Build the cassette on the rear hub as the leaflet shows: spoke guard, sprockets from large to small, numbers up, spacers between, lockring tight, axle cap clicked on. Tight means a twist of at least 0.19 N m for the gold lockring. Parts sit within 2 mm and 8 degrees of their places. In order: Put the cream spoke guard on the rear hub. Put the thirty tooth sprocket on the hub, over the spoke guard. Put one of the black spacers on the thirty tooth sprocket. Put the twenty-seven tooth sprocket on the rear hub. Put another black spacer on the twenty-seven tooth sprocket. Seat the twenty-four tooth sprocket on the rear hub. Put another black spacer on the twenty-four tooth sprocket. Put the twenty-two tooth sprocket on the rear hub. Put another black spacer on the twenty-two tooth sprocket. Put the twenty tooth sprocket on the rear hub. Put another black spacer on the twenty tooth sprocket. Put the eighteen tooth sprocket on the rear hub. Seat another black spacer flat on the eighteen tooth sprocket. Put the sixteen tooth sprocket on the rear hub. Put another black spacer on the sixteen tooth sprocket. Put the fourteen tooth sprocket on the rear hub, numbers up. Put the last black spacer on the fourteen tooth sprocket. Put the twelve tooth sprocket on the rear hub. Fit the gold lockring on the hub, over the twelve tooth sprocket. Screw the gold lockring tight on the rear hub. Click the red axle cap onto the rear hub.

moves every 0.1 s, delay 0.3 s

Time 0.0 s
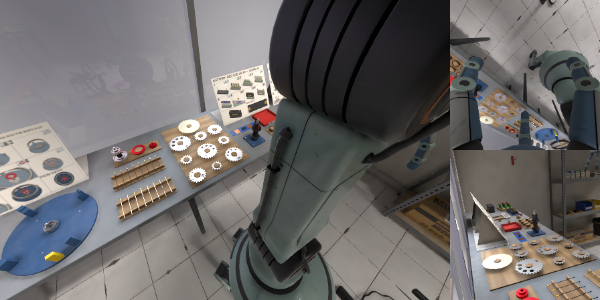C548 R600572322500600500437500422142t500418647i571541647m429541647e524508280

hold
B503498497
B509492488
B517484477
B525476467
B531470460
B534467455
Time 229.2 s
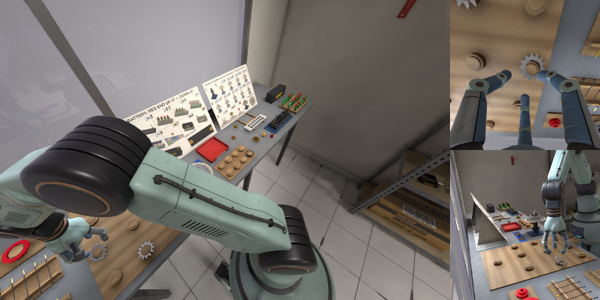C548 R386651279499600500408499461067t500457652i535521651m465520652e460541280

Rt500497499
hold
Rt500502500i498499500m502499500
Rt500513500i489494500m510494500
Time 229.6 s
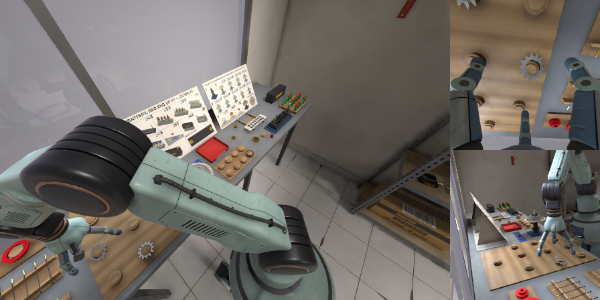C548 R386651279499600500408499461142t500419647i570540647m430541647e460541280

hold
Rt500510499i490495499m509495499
Rt500506499i490495499m508495499
Rt500506500i490494500m509495500
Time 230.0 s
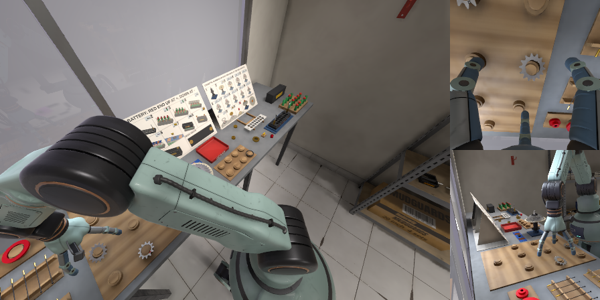C548 R386651279499600500408499461133t500425647i564537647m435537648e460541280

Rt500506500i489493500m510494500
Rt500506500i489493500m510494500
Rt500507500i489494500m510494500
Rt500508500i489494498m510494500
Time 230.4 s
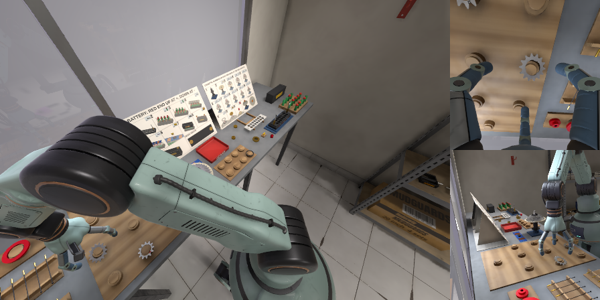C548 R386651279499600500408499461112t500434646i553531646m444532647e460541280

Rt500509500i489494494m510494498
Rt500509500i490494491m510494494
Rt500509500i489494488m510494490
Rt500510498i490494492m511494488
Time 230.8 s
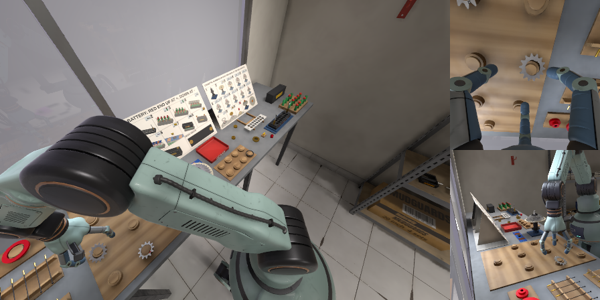C548 R386651279499600500408499461088t500442647i541524646m456525647e460541280

Rt500512492i491495495m510494491
Rt500512489i492495498m510495495
Rt500512488i495497499m509495498
Rt500511493i495497500m505497500
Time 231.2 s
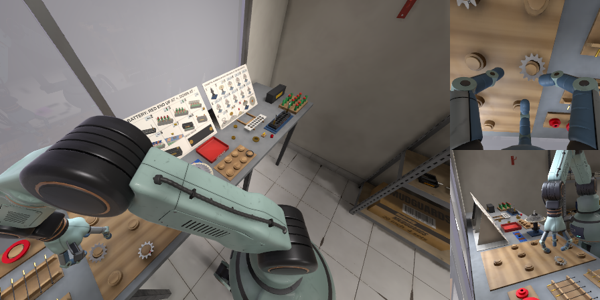C548 R386651279499600500408499461056t500456645i526515634m471516636e460541280

Rt500508497m504497500
Rt500506499
Rt500505500m502499500
Rt500505500
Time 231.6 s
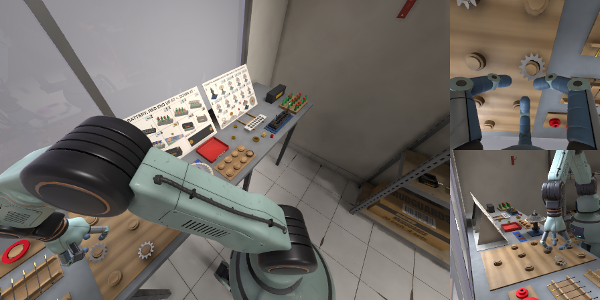C548 R386651279499600500408499461035t500469633i520511632m480512632e460541280

Rt500503499i499499499m501500499
Rt500503499i496498498m503498498
Rt500500499i499500500m501500500
Rt500501501i501501501m500500501
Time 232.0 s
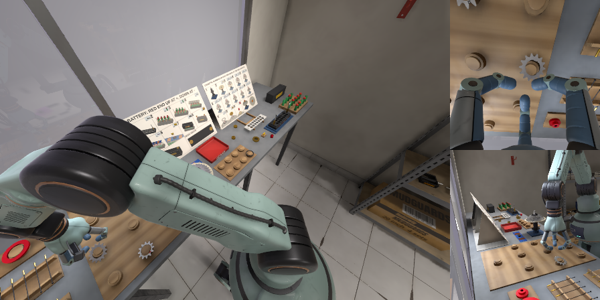C548 R386651279499600500408499461027t500477633i518510633m482510633e460541280

Rt500501501i502501501
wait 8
R499501500503496499500
R498503500507490499500
R497504500509487500500
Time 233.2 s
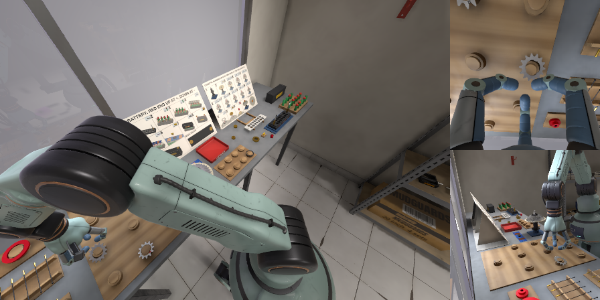C548 R386651279499600500408499461024t500480633i517510633m483510633e460541280

R498504500509487501500
R499506500508488500500
R500508499507489500500
R500512500505493500500
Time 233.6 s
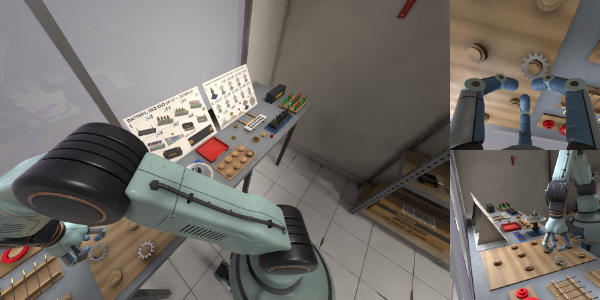C548 R385652280499600510415504448024t500480633i517510633m483510633e459542278

R500515500502497500500
R500512500
hold
hold
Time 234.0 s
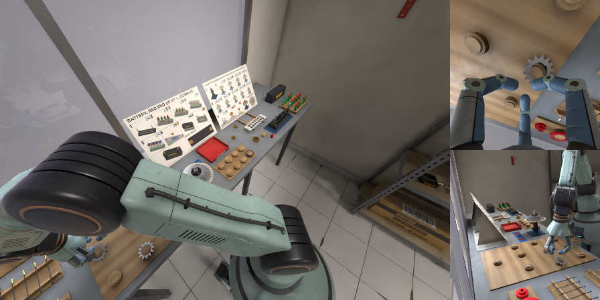C548 R385657280497598518422509438024t500480633i517510633m483510633e458544275

hold
R500502500
R499504500
R499505500
R500506500
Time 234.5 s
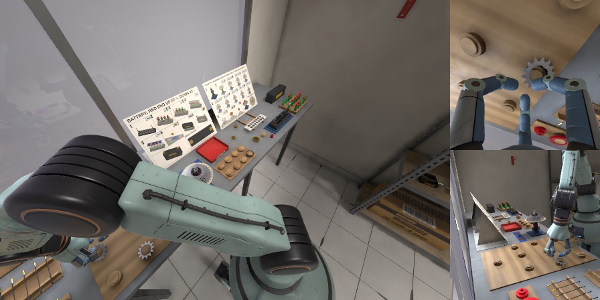C548 R385659280497598518422509438024t500480633i517510633m483510633e457545275

R500506500500500501500
R500506500
R500505500
R500503501
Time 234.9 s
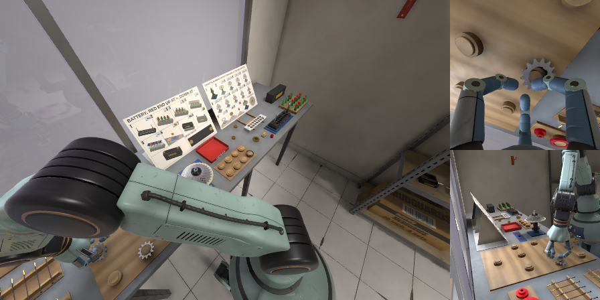C548 R385661280497598518422509438024t500480633i517510633m483510633e456546275

R500501501
R500500500
hold
Rt500504500i497498500m503498500
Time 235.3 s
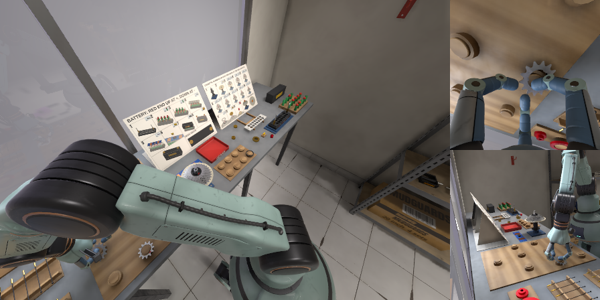C548 R385663280496598518422509438024t500480633i517510633m483510633e455547275

Rt500505500i496497500m504497500
Rt500505500i496497500m505497500
Rt500505500i495498500m505497500
Rt500504500i495498500m505498500
Rt500504500i499500500m501500500
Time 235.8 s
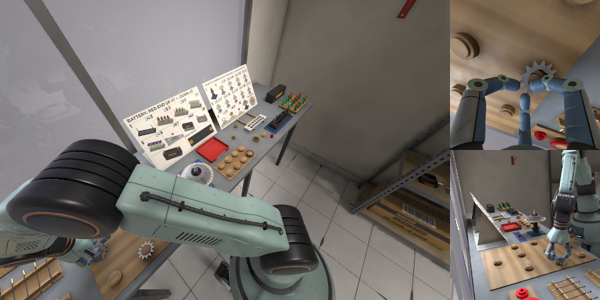C548 R385663280496598518422509438017t500483633i515508633m485508633e455547275

Rt500500499i497498498m503499498
Rt500502497i494496495m505498495
hold
R500498500t500503498i493496495m506498496
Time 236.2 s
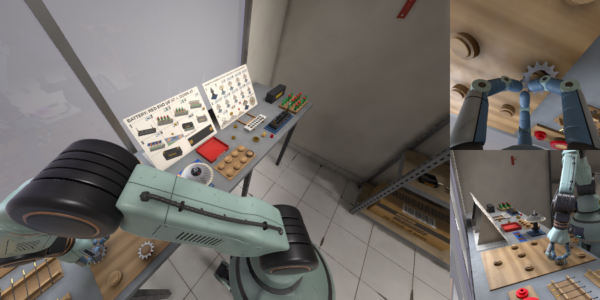C548 R385663280496598518422509438012t500487633i513508634m488507634e455547275

R500495500i493496496m506498498
R500493500
R500493500t500503499
R500493500
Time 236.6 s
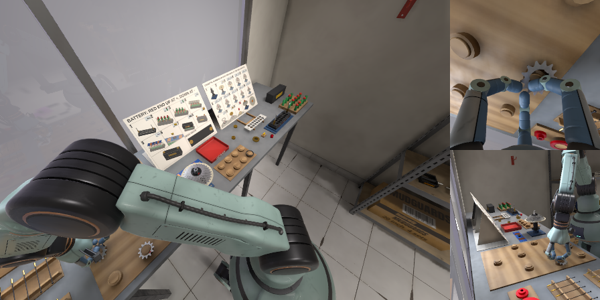C548 R385662280496598518422509438011t500487632i513507633m489506632e455547275

R500493500
R500494500
R500493500
R500493500
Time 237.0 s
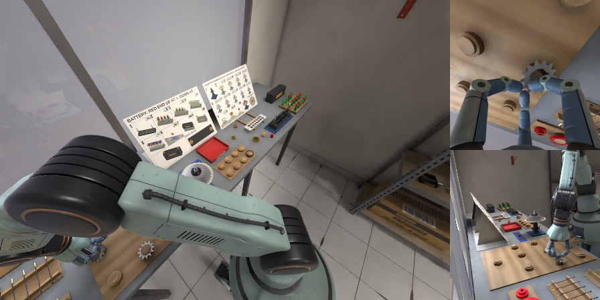C548 R385659280496598518422508438011t500487632i513507634m489505633e457545275

R500493500i492496494m505500497
R500493500
R500493500
R500493500
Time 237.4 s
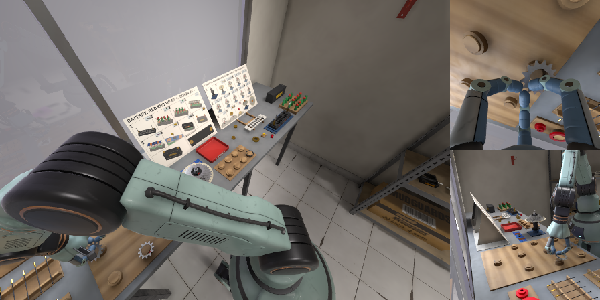C548 R385656280496598518422508438011t500487632i513507634m489505633e458543275

R500494500
R500496500
hold
hold
